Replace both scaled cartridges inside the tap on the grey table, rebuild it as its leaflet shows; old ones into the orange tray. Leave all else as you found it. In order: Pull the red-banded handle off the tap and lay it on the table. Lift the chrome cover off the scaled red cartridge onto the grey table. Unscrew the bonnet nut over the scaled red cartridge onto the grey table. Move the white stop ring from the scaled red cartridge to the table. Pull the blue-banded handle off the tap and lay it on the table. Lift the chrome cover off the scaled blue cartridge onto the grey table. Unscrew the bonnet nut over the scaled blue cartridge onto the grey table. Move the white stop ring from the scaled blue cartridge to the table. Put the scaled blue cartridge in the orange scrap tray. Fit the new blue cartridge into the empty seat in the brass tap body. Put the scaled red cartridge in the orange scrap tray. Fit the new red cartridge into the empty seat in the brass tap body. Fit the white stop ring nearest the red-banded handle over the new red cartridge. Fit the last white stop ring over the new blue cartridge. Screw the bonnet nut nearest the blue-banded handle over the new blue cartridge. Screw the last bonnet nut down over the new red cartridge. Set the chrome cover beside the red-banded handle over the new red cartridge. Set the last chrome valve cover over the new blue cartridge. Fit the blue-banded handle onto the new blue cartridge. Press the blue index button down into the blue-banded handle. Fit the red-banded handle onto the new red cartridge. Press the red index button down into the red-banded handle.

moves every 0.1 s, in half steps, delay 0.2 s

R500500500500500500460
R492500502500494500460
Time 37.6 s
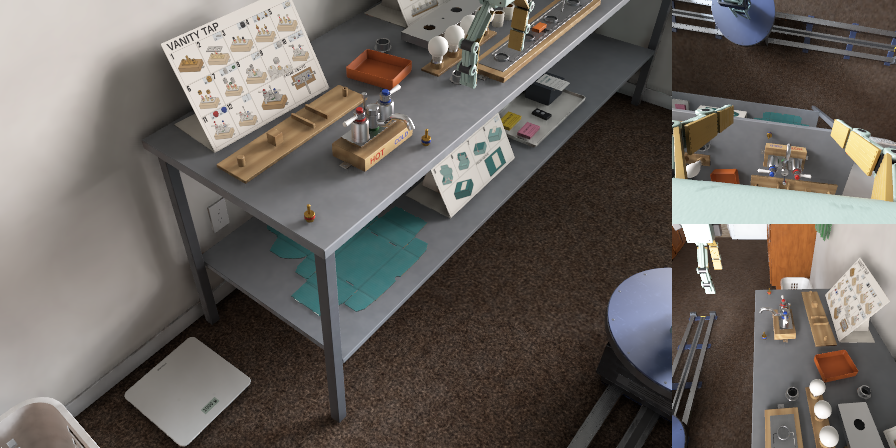C544 R574683558500600500434500425176e664522551

R483500507500486500460
R471502515500476500460
R460506520500468500460
R449510525500464500460
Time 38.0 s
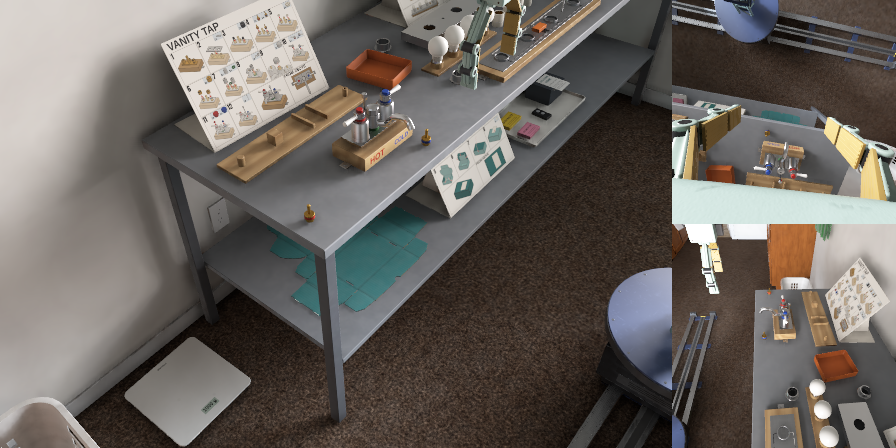C544 R572683559500600500439500421149e663523552

R440512528500462500460
R436512529501462502460
R436514529501462502464
R436516531501462502500
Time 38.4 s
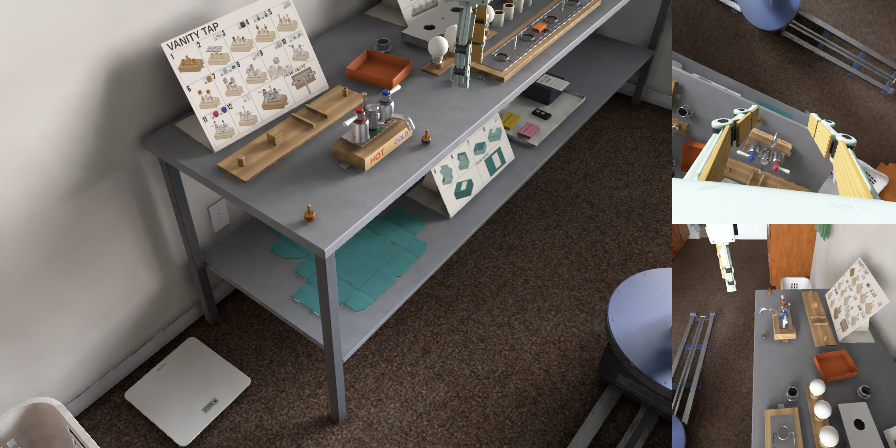C544 R561685565501600500462500407091e654528554

R436518531501462504500
R436520531501462504500
R438520529501462504500
R438522529501462504500
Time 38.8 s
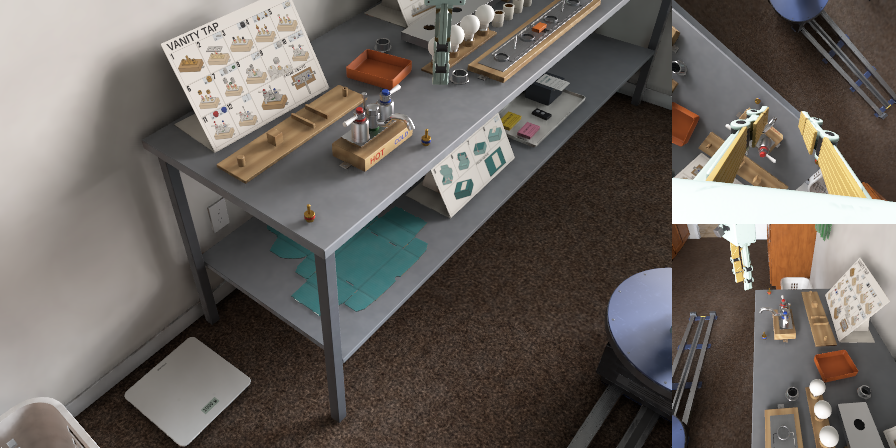C544 R547689571501600499490499401063e643535558

R438522531501462504500
R438522531501464502500
R438524531501464502500
R438526529501462504500
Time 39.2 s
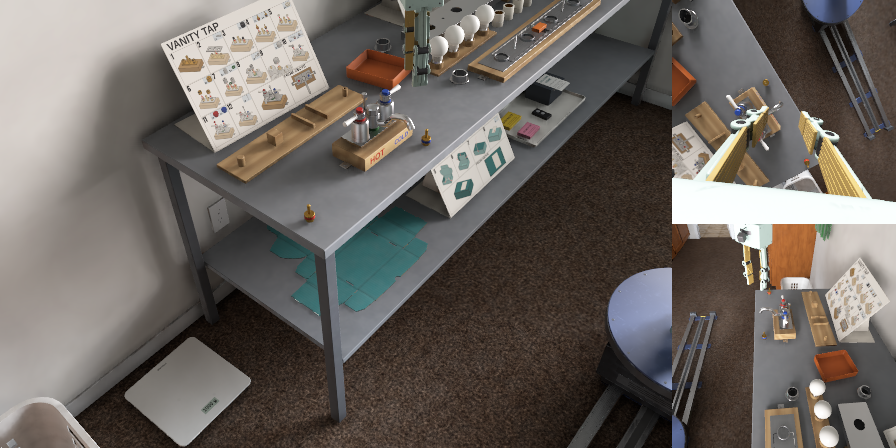C544 R534693577501600499518499402063e633544562

R438524529501462504500
R438526529501462504500
R440526528501462504500
R441526528501462504500
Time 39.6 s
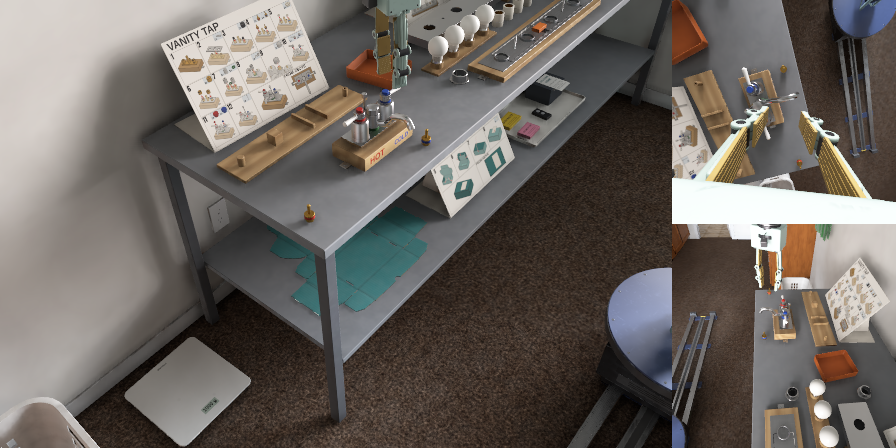C544 R521698583502600499544498410063e622554566

R445526527501462504500
R451524525501466504500
R463518517501474504500
R474510512501484504500
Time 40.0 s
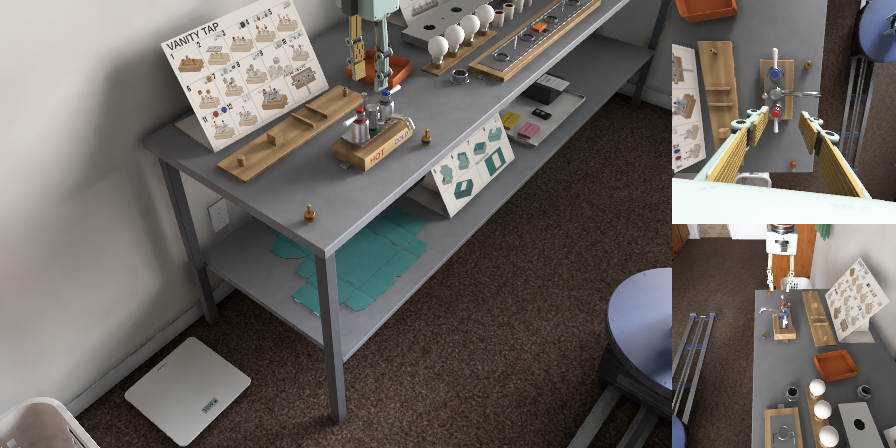C544 R509703589502600499568498426063e613566569

R483508507
hold
R496502501
hold
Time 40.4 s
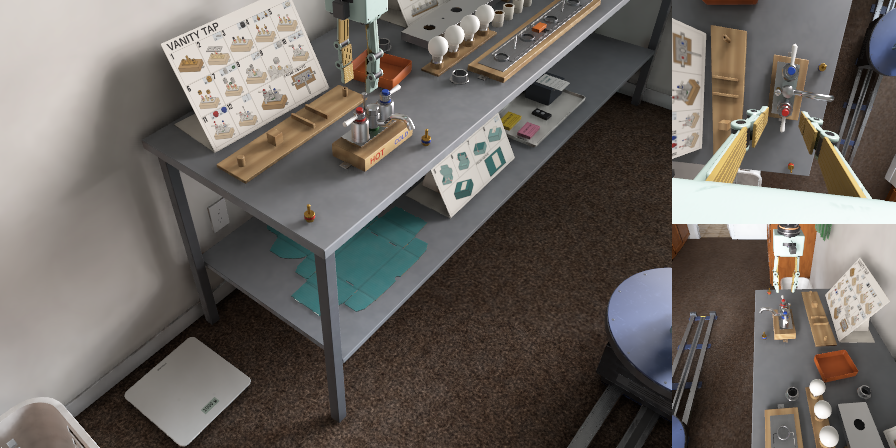C544 R504706592501600500575499434063e608571571

hold
hold
hold
hold
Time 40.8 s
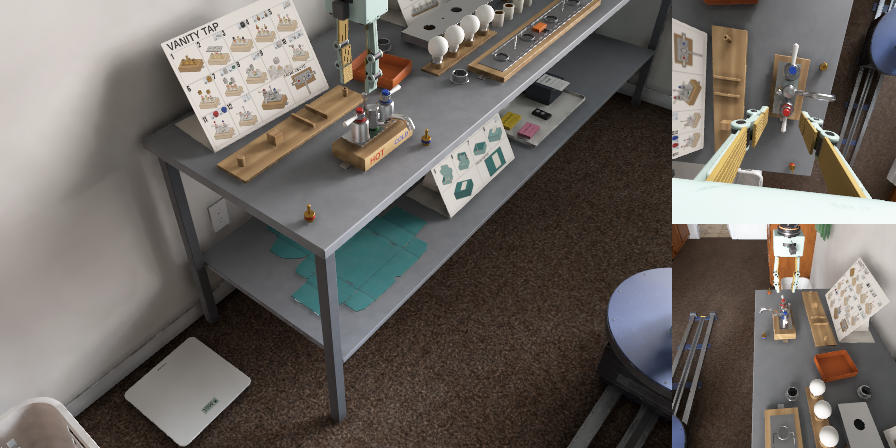C544 R504706592500600500575500433063e608571571

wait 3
R501512489500500500479
R499528482
R499556484
R498576494
R500580500
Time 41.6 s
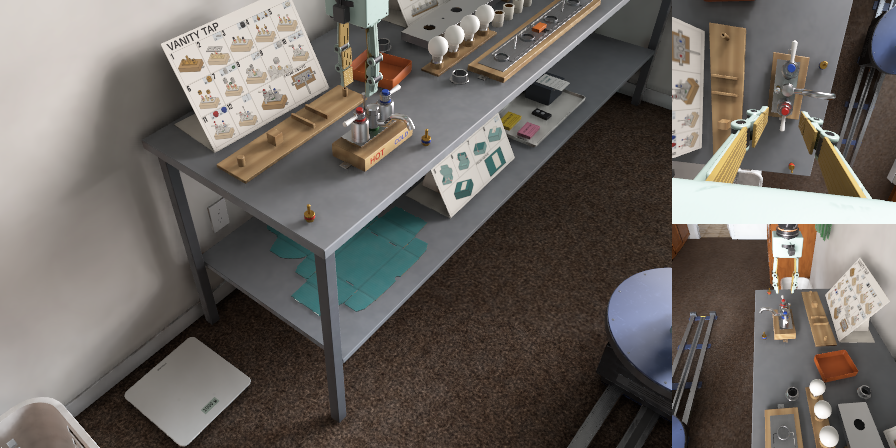C544 R504709589500600500575500433057e607574570

R501566502
R501544502
R500530500
hold
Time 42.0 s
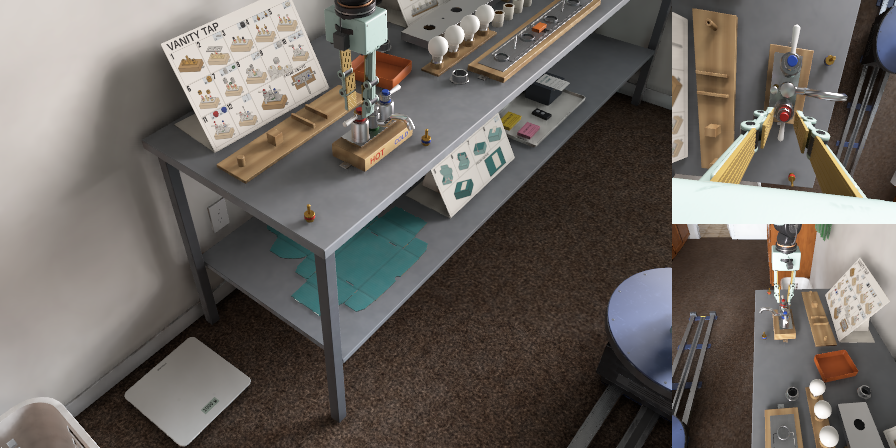C544 R504723589501600500575499433042e603579570

hold
R500498500
R500502500500500500474
hold
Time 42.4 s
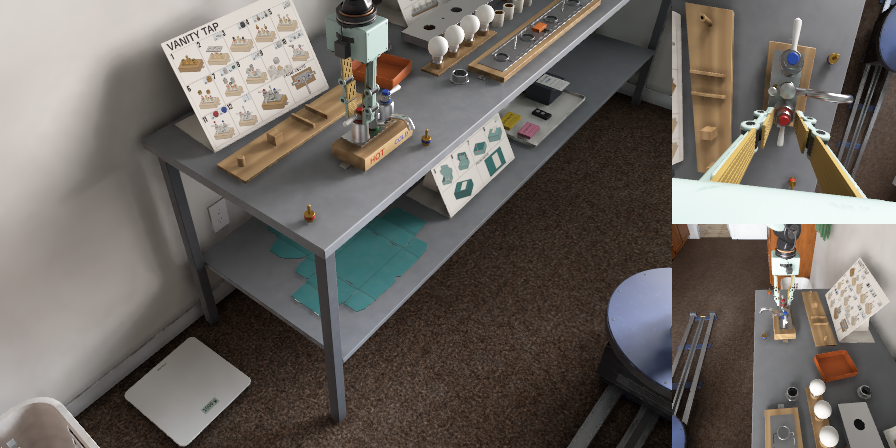C544 R504727589500600500575500433042e602580571

hold
hold
R500498500
hold
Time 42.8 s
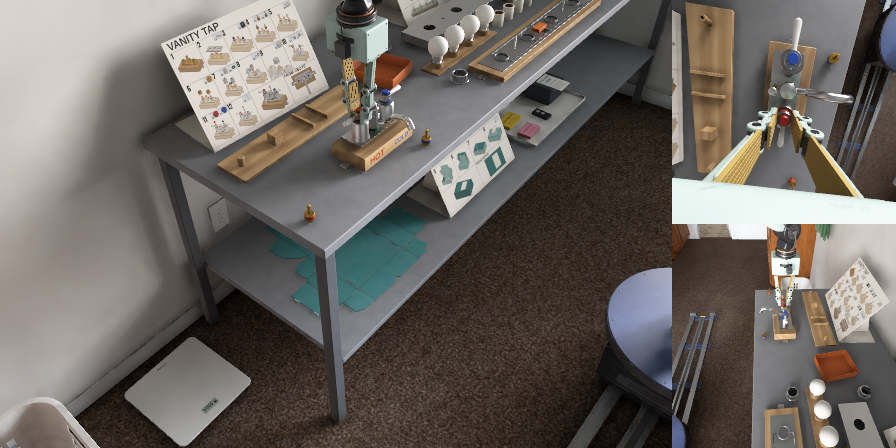C544 R504727589500600500575500433027e602581571

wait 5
R500496500
hold
hold
R500492500
R500488500
R500482500
R500476500
hold
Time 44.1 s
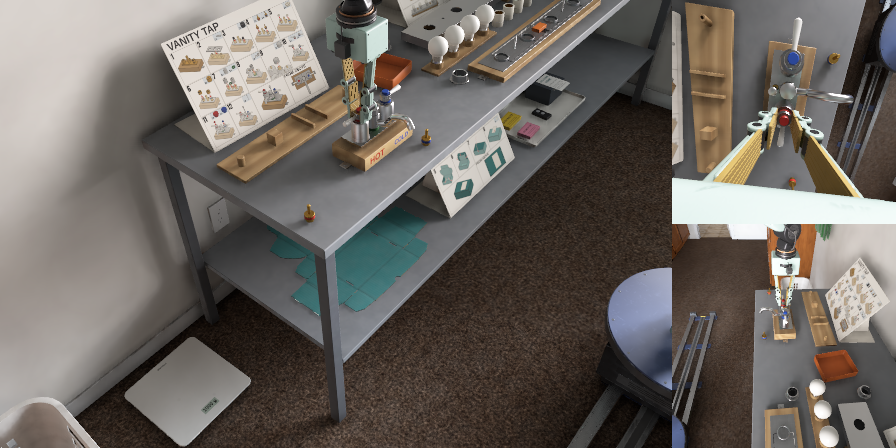C544 R504727589500600500575500433027e602581571

hold
hold
hold
hold
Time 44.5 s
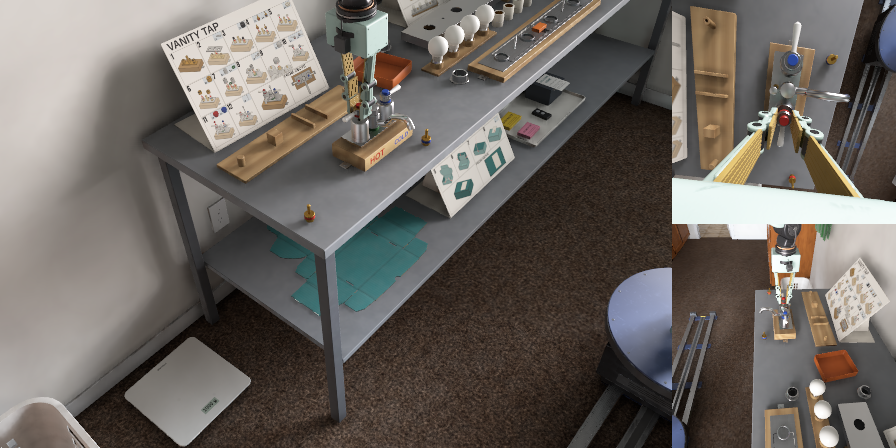C544 R504724589500600500575500433027e603579571

hold
hold
R500502500
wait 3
R491482492
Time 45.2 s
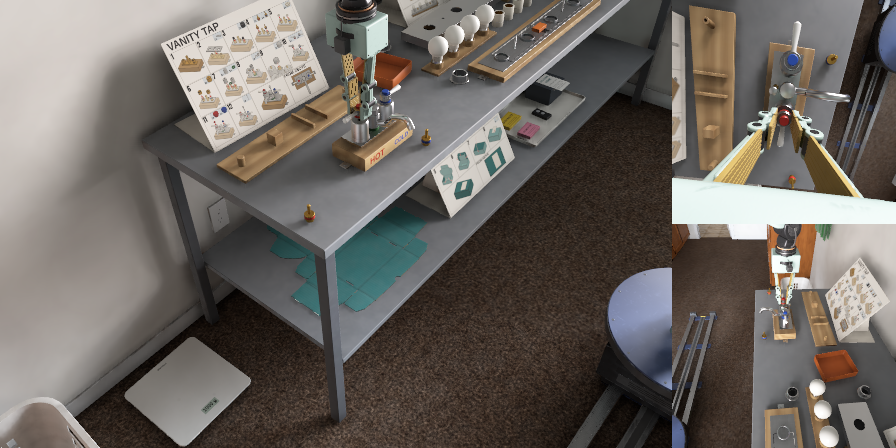C544 R504725589500600500575500433027e603579571

R480470481
R454472457
R432490439
R418502426
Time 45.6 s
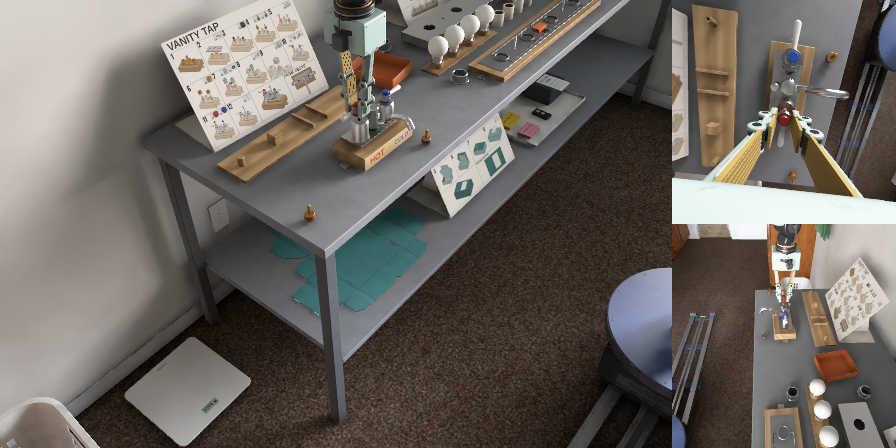C544 R502721587500600500575500433027e603579570

R415504423
R415516425
R421534429
R435562442
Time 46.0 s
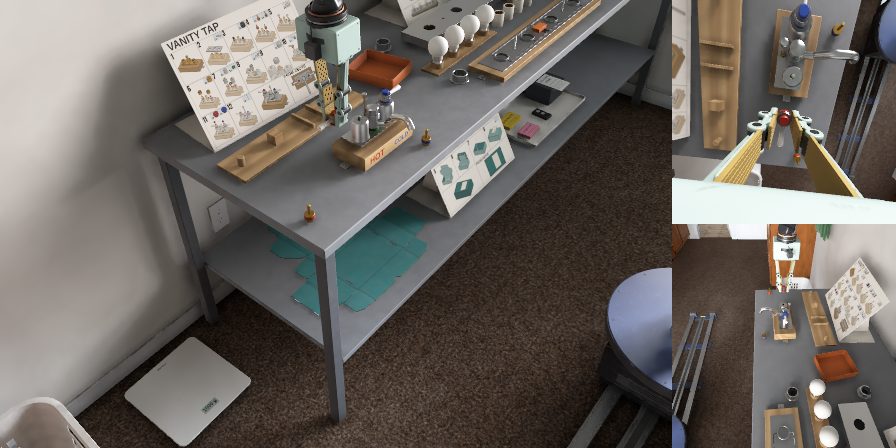C544 R487720573502600500575499433027e594592561

R452588458
R470606476
R486610489
R495598497
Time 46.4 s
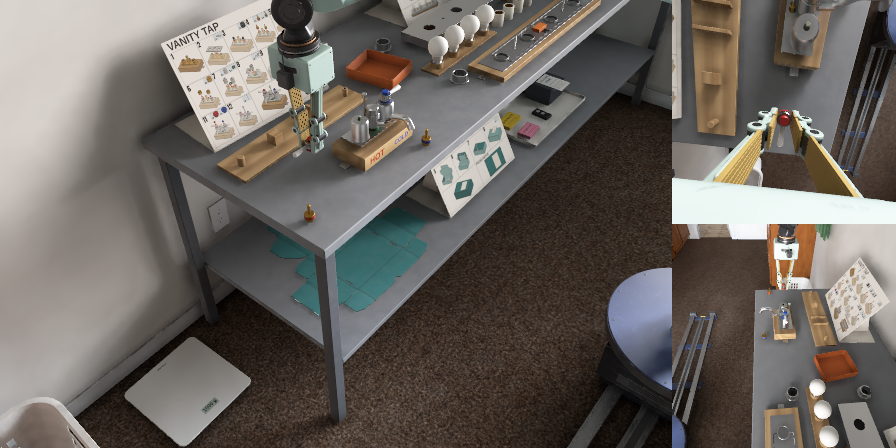C544 R472734561502600500575499433027e583617554

R500580500
R500552500
R501530502501500502515
R500512500
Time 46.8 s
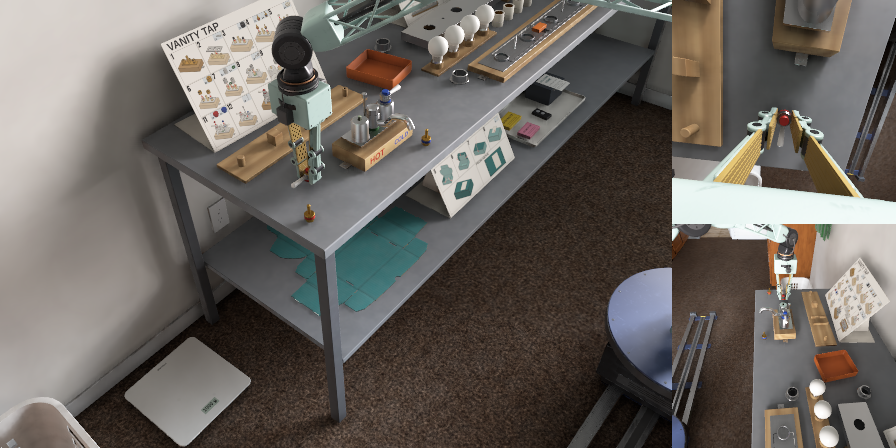C544 R471751560501600500575499433027e581625554

R500504500
hold
hold
hold
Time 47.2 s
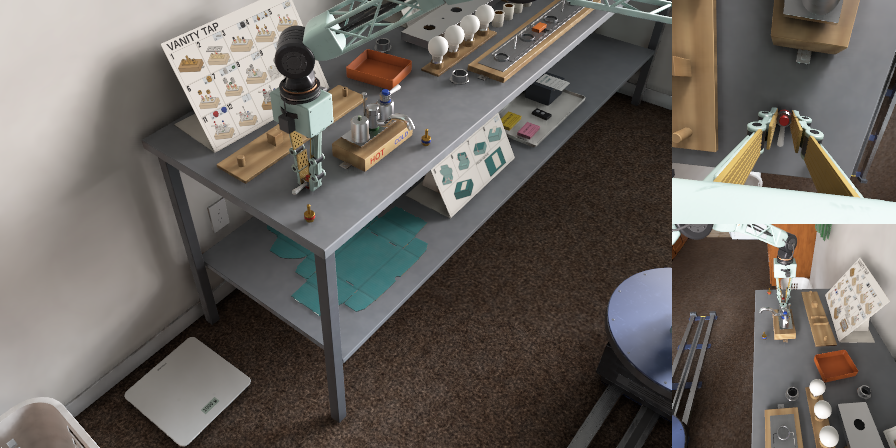C544 R471755560500600500575500433027e580626554

hold
hold
hold
hold
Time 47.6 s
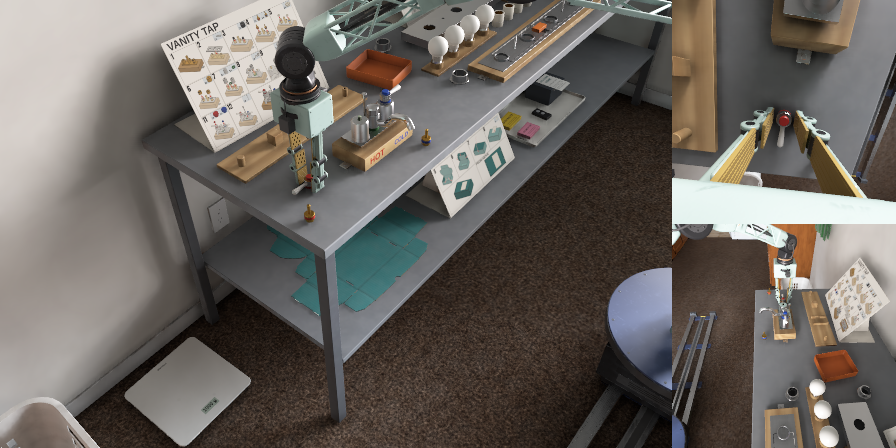C544 R471755560500600500575500433042e580626554

R500480500
R500456500
R500424500
R500408500500500500518
R503394503
